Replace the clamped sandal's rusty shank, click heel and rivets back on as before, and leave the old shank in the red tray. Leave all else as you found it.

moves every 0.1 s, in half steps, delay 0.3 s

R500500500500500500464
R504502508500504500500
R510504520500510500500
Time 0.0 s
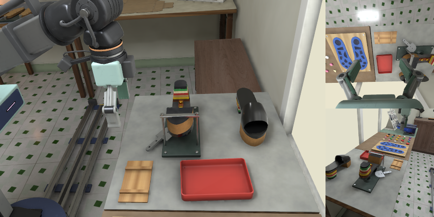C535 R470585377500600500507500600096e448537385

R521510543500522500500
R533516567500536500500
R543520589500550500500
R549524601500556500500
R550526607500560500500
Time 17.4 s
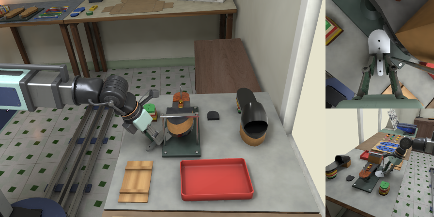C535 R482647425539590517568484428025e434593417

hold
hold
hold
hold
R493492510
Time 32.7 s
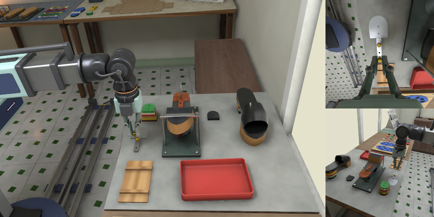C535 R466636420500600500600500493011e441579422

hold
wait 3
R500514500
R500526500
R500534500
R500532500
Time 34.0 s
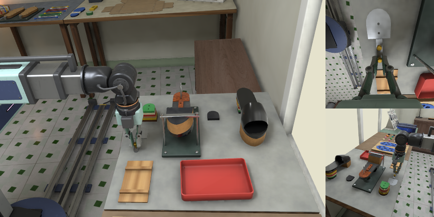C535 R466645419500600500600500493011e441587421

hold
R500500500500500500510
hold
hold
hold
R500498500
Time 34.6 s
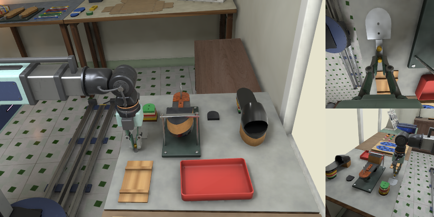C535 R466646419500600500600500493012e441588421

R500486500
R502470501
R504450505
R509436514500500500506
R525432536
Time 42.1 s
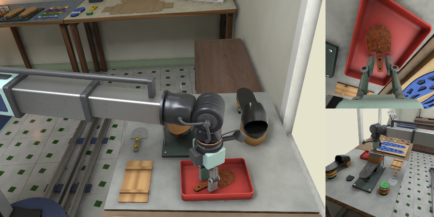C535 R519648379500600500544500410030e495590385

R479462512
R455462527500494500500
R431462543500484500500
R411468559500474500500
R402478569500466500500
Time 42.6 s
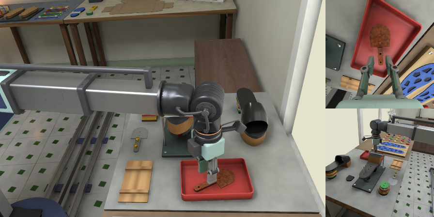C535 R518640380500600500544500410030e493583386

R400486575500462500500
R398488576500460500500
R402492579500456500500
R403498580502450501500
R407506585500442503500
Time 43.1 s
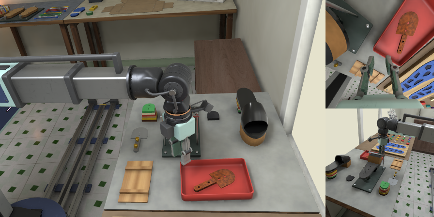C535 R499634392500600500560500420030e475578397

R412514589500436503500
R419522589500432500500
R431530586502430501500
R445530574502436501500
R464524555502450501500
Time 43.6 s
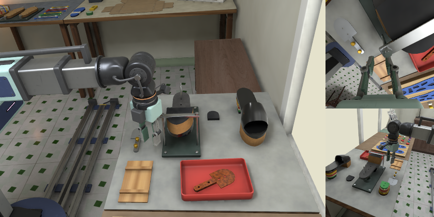C535 R478633411500600500587500450030e453578414

R478516533500470500500
R491508516500486500500
hold
R500500500
hold
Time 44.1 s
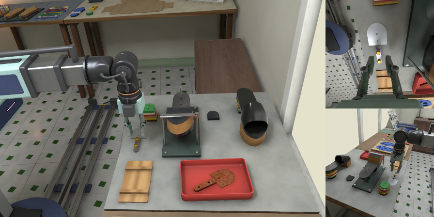C535 R467639426500600500600500491030e442583426

hold
R500516500
R500532500
R500544500
R500544500
R500534500
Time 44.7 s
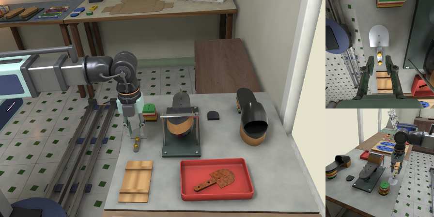C535 R466640427500600500600500493030e442583427

R500524500
hold
hold
hold
R500500500500500500470
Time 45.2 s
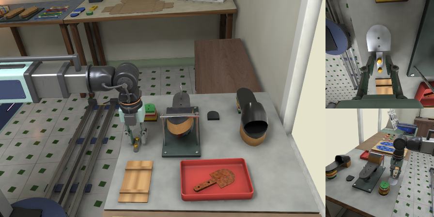C535 R466648427500600500600500493030e442590427

hold
hold
hold
hold
hold
hold
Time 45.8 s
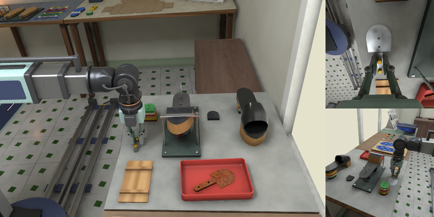C535 R466649427500600500600500493015e442591427

hold
R500488500
R502472501
R510448507
R522430514
R534414521
R543404527
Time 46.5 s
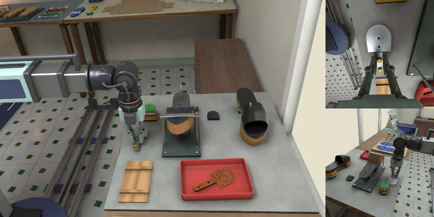C535 R467646427500600500600500493015e442589427

R551402533
R558404536
R567412540
R575422543
R583436549
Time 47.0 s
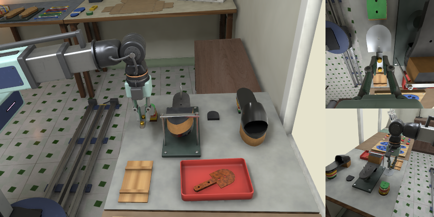C535 R475626432500600500600500493015e449574431

R589448551
R587464550
R583478546
R565500533501500498500
R547514520
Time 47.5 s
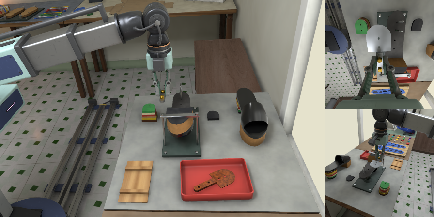C535 R493611442499600500600501493015e467559439

R524516508
hold
hold
hold
R500508500
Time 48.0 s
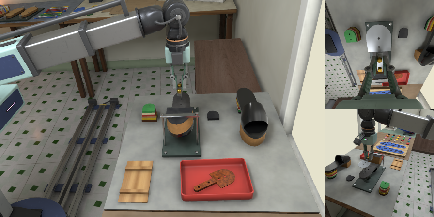C535 R504612448500600500600500493015e480559445

R500516500
R500524500
R500530500
R500544500
R500556500
R500556500
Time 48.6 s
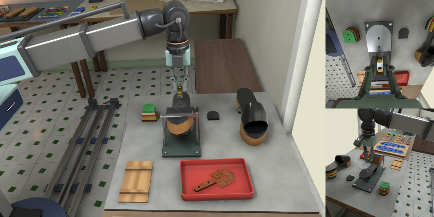C535 R505614448500600500600500493015e480561445

R499546502
R499532502
R500522500
R500512500
hold
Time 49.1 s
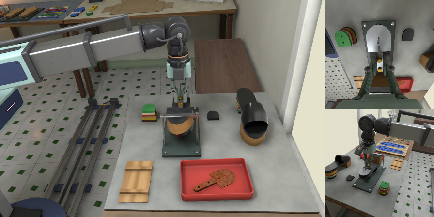C535 R504625448500600500600500493015e480570445

R500502500
hold
hold
R500502500500500500511
hold
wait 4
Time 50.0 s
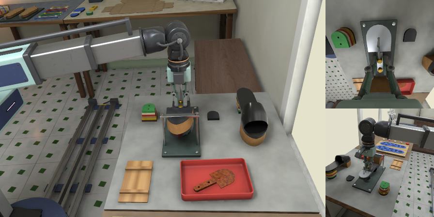C535 R504628448500600500600500493015e480573445

hold
hold
R500492500
R500480500
R500472500
R499472502
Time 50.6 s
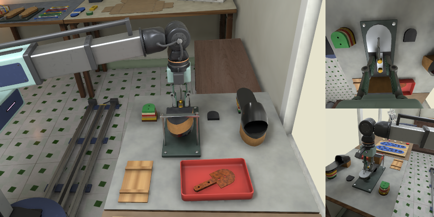C535 R504628448500600500600500493026e480573445

R500480503
R501486506
hold
hold
hold
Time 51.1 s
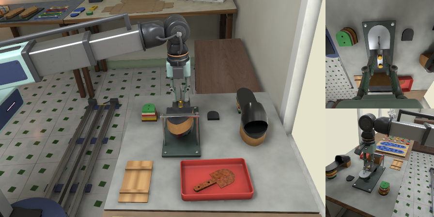C535 R504623448500600500600500493026e480569445

R500500500500500500474
hold
hold
hold
hold
hold
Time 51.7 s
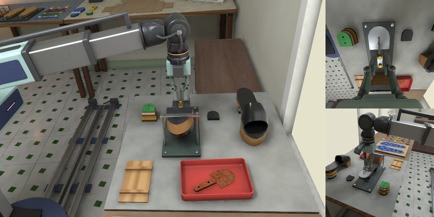C535 R504622448500600500600500493008e480568445

R500504500
R500512500
R500520500
R500524500
R500526500
R500528500
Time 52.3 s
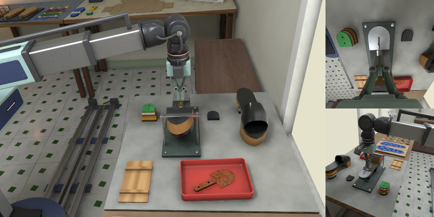C535 R504623448500600500600500493000e480568445

R500532500
hold
hold
R500518500
R500504497
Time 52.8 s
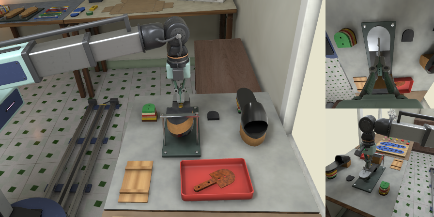C535 R504625448501600500600499493000e480570445

R499490492
R497478480
R497480463
R497492453
R499508462
R498516479
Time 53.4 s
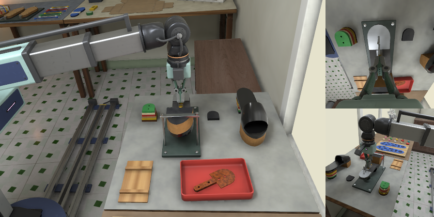C535 R504623447500600500600500493000e480569444

R499522494
R501526498
R501526498
R500528500
R500530500
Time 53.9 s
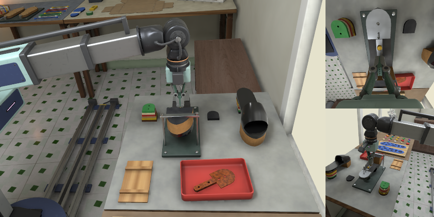C535 R504624441500600500600500493000e479570439

hold
hold
R500516500
R500502500
R499484502
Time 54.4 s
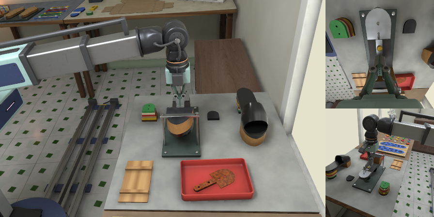C535 R504625441501600500600499493000e479570439

R492470504499500502540
R474468515500500500540
R450480530500498500540
R425498544500498500540
R409512555500498500540
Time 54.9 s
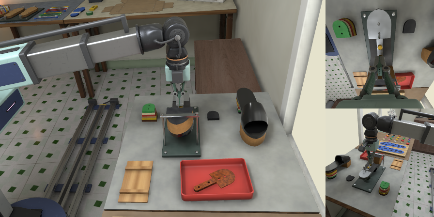C535 R503622441500600500600500493000e479568439

R401526559500500500534
R405536561
R418552556
R439562549
R464562535
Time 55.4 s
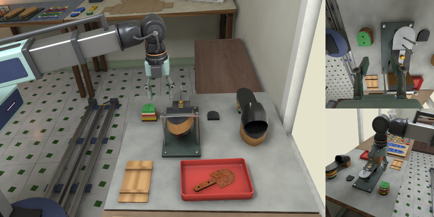C535 R486623452500600500600500494069e463568447

R483548522
R496528512
R499512504
hold
hold
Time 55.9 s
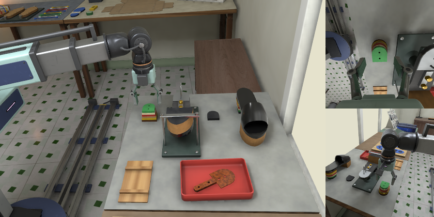C535 R475635460500600499600500494072e451578455

R500512500
R500526500
R500548500
R500562500
R500560500
R500548500
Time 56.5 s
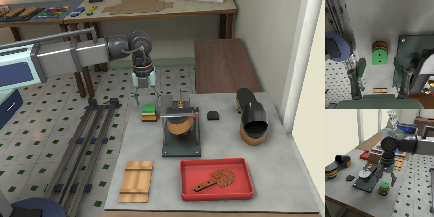C535 R475637461500600500600500494072e451581455

R500530500
R500518500
R500508500
hold
hold
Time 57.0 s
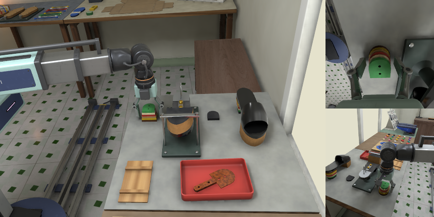C535 R475649461500600500600500494072e451591455

R500500500500498500472
hold
hold
hold
hold
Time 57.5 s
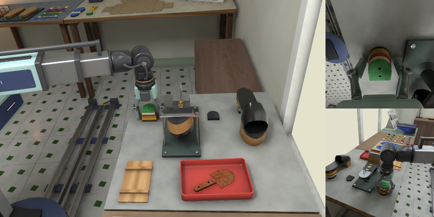C535 R475650461500600500600500494069e451591455

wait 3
R500494500
R500484500
R503464500
R506444499
R511422498
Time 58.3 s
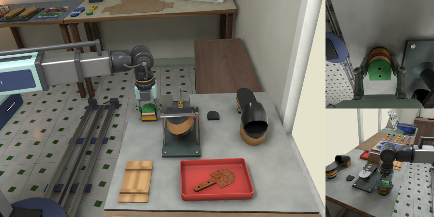C535 R475649461500600500600500495055e451591455

R518406499
R528400499500502500500
R537400497
R547402497
R555406496
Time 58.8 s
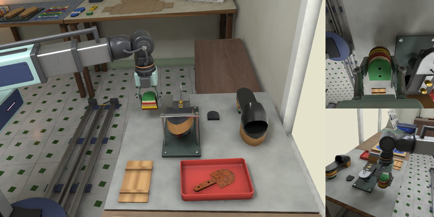C535 R478634461500600500600500495055e453580455

R567418497
R578434496
R586462494
R586486494500502500500
R571508495
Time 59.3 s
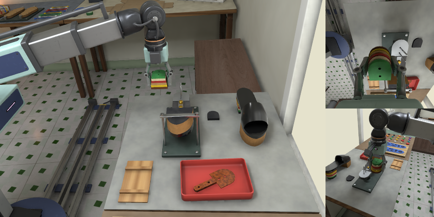C535 R489614460500600500600500494055e463562455

R547518497
R523516499
hold
hold
hold
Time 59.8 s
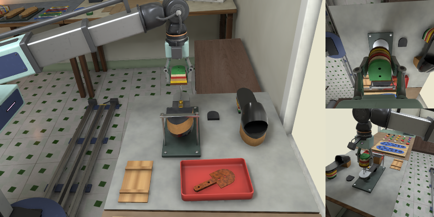C535 R505612459500600500600500493055e480559454

R500508500
R500516500
R500524500
R498526499
R500532500
R500536500
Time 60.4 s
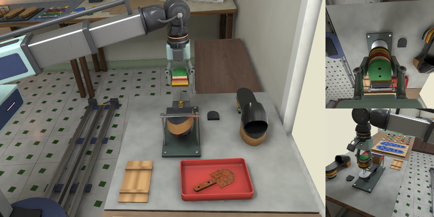C535 R505614459500600500600500493055e481561454

R499536502
R499532502
R499528502
R500528500
R500526500
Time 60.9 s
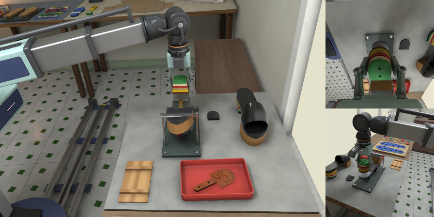C535 R505621459500600500600500493055e481567454

R500520500
R500512500
hold
hold
R500502500500500500513
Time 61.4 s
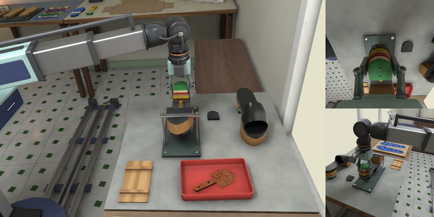C535 R505628459500600500600500493055e481573454

hold
hold
hold
hold
hold
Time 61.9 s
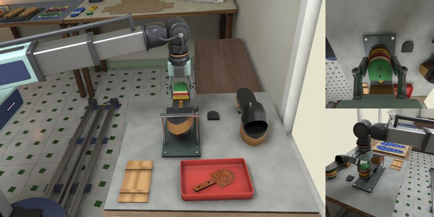C535 R505628459500600500600500493067e481573454

R500492500
R500480500
R500458500
R500432500
R503416500
R510414500
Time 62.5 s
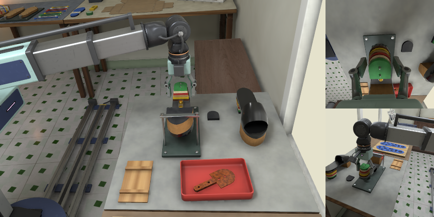C535 R505626459500600500600500493068e481572454

R532432497500500500490
R562458494
R589490491
R606516492
R604542490
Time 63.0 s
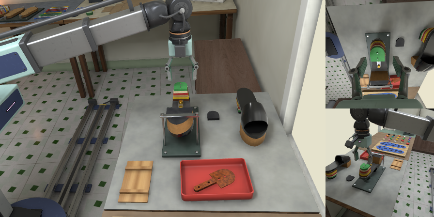C535 R508610458500600500600500493068e483558454

R590568492
R564592495500498500500
R537608500
R517614500
R506614502
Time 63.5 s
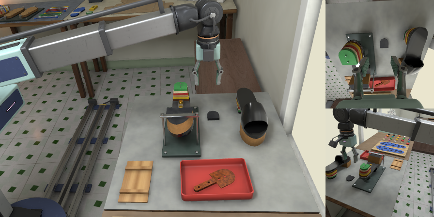C535 R529617456500600500600500493058e503561453

R503598502
R502574501
R502544501
R500522500
hold
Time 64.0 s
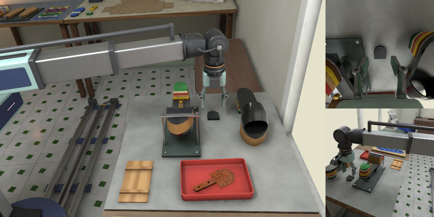C535 R533641457500600500600500494058e508582453

R500500500
hold
hold
R500508500
R500516500
R500522500
